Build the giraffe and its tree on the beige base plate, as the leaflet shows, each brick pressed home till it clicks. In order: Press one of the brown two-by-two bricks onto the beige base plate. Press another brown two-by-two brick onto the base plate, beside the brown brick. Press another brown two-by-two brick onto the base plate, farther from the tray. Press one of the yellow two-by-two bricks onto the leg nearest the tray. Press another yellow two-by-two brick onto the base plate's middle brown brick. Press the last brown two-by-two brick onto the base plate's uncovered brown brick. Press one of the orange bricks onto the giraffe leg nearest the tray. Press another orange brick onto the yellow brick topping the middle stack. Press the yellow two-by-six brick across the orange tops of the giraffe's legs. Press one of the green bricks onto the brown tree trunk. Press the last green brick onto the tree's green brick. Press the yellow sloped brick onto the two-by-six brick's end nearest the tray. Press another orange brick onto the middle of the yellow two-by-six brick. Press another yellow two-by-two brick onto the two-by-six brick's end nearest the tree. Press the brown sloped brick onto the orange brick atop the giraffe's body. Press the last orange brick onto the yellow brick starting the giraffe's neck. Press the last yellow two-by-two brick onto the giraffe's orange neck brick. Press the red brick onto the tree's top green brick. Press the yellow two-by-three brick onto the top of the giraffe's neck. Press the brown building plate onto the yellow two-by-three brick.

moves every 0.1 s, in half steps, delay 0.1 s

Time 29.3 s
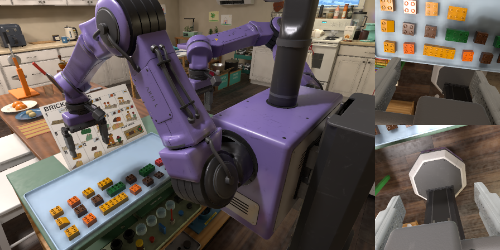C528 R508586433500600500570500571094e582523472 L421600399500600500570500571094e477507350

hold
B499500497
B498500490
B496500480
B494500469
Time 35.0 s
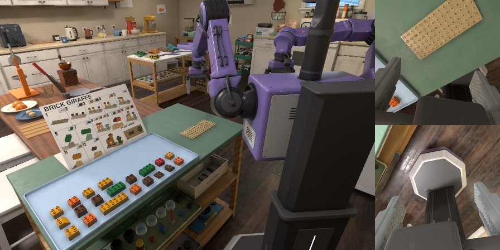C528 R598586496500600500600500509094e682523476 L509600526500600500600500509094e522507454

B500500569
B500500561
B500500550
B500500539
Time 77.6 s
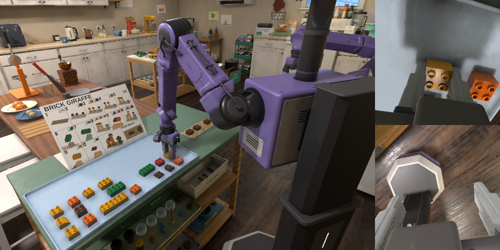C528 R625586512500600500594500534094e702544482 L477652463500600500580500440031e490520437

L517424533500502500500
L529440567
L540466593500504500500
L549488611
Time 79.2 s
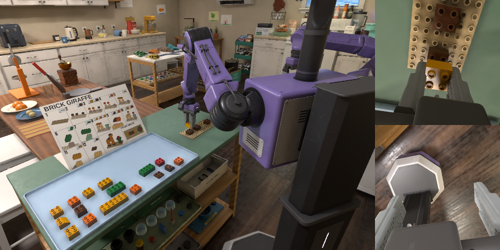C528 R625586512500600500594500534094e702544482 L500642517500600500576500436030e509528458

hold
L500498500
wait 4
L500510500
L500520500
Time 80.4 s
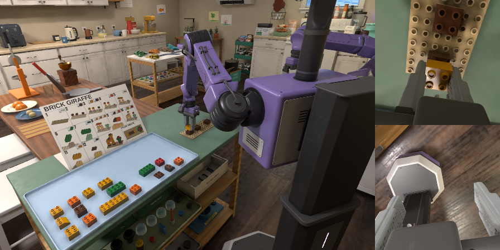C528 R625586512500600500594500534094e702544482 L500646517500600500576500436030e509530459

L500510498
L500510498
L500512500
L500514500498500500500
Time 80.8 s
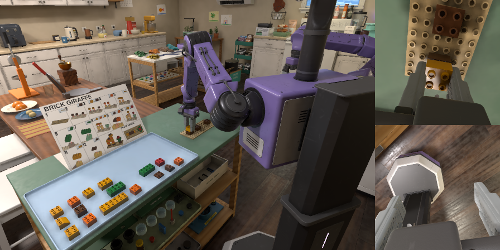C528 R625586512500600500594500534094e702544482 L500647517500600501576501436030e508531460

L500520500
L500522500498500499500
L500520500
hold
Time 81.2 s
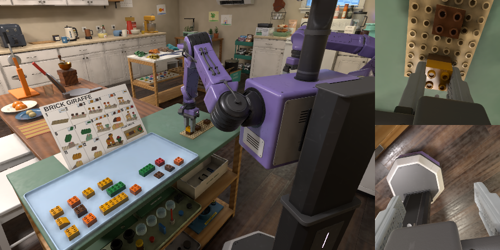C528 R625586512500600500594500534094e702544482 L500648517500600500576500435030e508532461

hold
L500510500
L500502500500500500514
L500500500
hold
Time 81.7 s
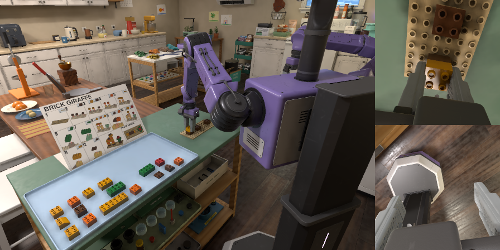C528 R625586512500600500594500534094e702545482 L500649517500600499576500436044e508532460

hold
hold
hold
hold
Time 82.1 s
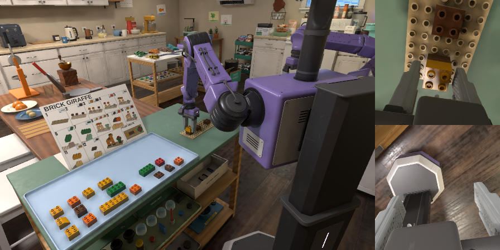C528 R625586512500600500594500534094e702544482 L500648517500600500576500435044e508532460

L498478499
L494456493
L476438471
L455440445
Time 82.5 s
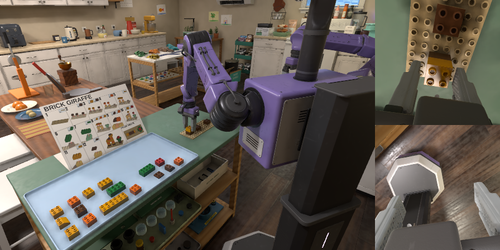C528 R625586512500600500594500534094e702544482 L500645517500600500576500435044e508530459

L432460418
L417482401e460458438
L411500393
L408506391500498500500
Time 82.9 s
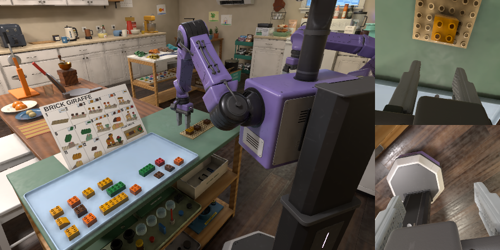C528 R625586512500600500594500534094e702544482 L490637505500600500576500436044e503521449

L408506391
L408506391
L408506391498498500500
L408506389
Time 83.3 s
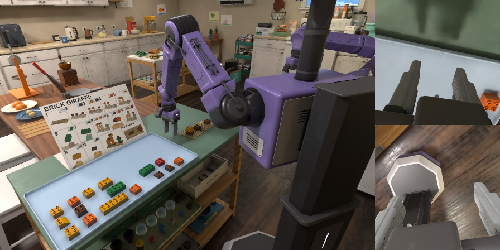C528 R625586512500600500594500534094e702544482 L475638487500600501577501436044e494517438

L408506391498498500500
L408504391
L408504391498498500500
L408504389
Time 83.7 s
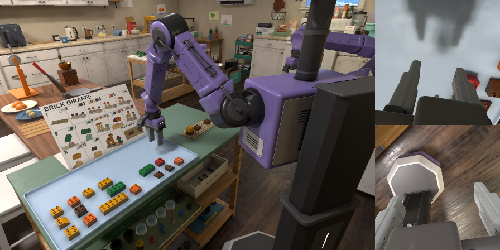C528 R625586512500600500594500534094e702544482 L459639468500600501578500437044e486517425

L408504391
L407506392
L407506392500498502500e472516439
L406506390e479516458
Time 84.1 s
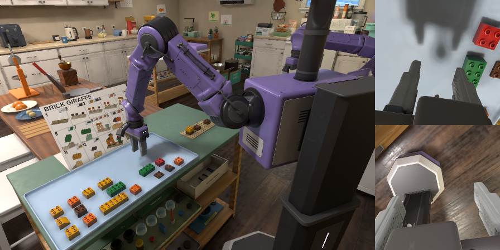C528 R625586512500600500594500534094e702544482 L443640449500600500578500437044e479519412

L406504390e485514475
L407502392498498500500e484518487
L408504391e480524493
L408504391498498500500e476528496
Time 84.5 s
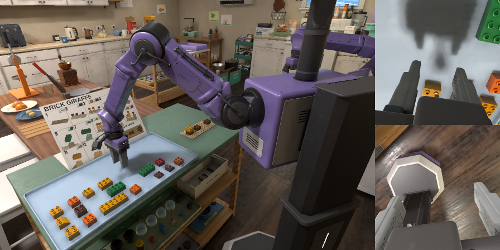C528 R625586512500600500594500534094e702545482 L428641431500600501579500438044e475522405

L411504395e473534499
L415504400499498502500e471538501
L430502419e476536502
L447502439e481528497
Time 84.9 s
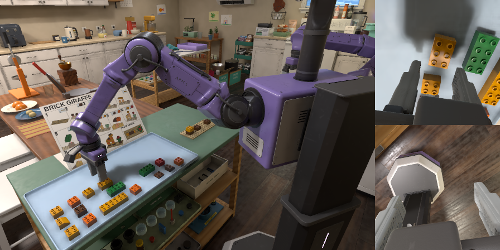C528 R625586512500600500594500534094e702544482 L412642412501600500579500439044e471527404

L471500466e488516495
Le495508497
hold
hold
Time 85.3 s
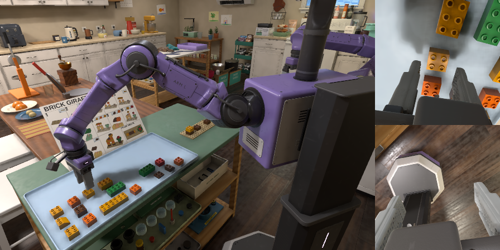C528 R625586512500600500594500534094e702544482 L405642404500600500579500439044e468531403

hold
L500512500500498500497
L500526500500498500496
L500544500
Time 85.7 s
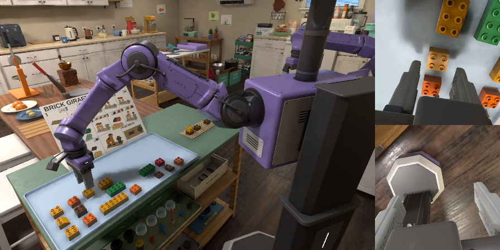C528 R625586512500600500594500534094e702545482 L405642405500600500579500439043e468531404

L500554500500500500497
L500552500
L502542500
L500524500
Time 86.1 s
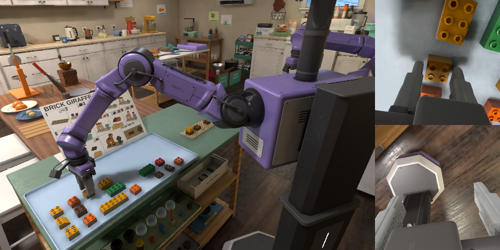C528 R625586512500600500594500534094e702545482 L405651404500600500580500440037e465537403

hold
hold
L502500500500500500497
L502500500500500500496
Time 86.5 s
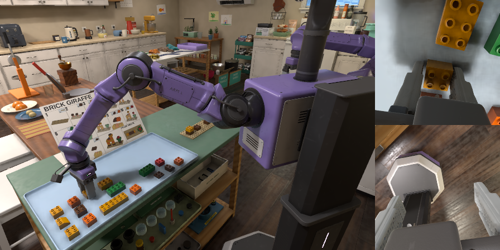C528 R625586512500600500594500534094e702545482 L405654404500600500580500440037e464539403

hold
L500498500500500500497
hold
L500498500500500500497
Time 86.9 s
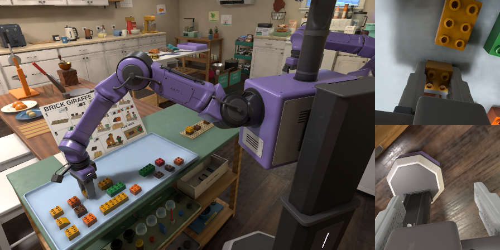C528 R625586512500600500594500534094e702545482 L406654404500600500580500440031e464539403

L500500500
hold
L500500500500500500496
L500500500500500500508
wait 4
L500480500500500500490
L503458503
L518432522
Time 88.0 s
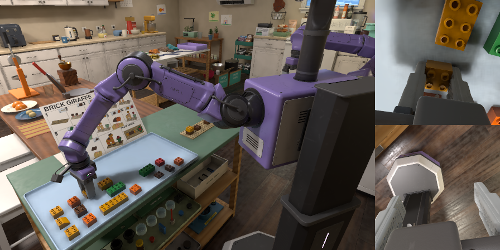C528 R625586512500600500594500534094e702545482 L406653404500600500580500440031e464538403

L538424546
L562442573
L579466591
L588488604501502498500
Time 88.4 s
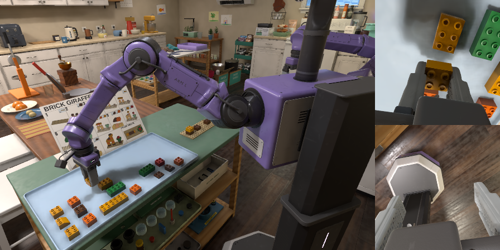C528 R625586512500600500594500534094e702544482 L410642410499600500580500440030e471528407

L591496607e545462563
L592498609e545466565
L592496609500502500500
L592496609
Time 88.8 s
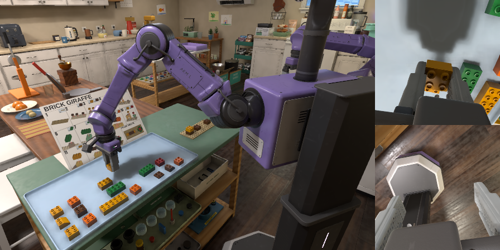C528 R625586512500600500594500534094e702544482 L426640428500600500579500439030e479521417

L591496607
L591496607501502498500
L591496607
L591496607
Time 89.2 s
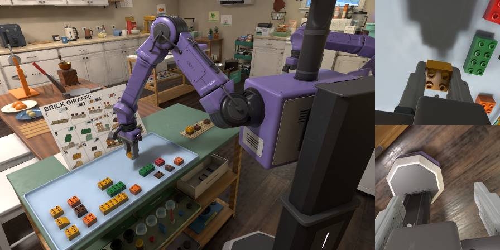C528 R625586512500600500594500534094e702544482 L441639447499600500579500438030e487517428

L591496607500502500500
L591496607e565498560
L591496607e567502559
L591496607e566506556
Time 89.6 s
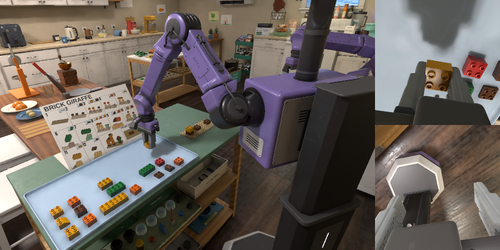C528 R625586512500600500594500534094e702544482 L457639465499600500578500438030e498515438

L589496607501502498500e564510550
L589496607
L589494607
L589494607502502500500
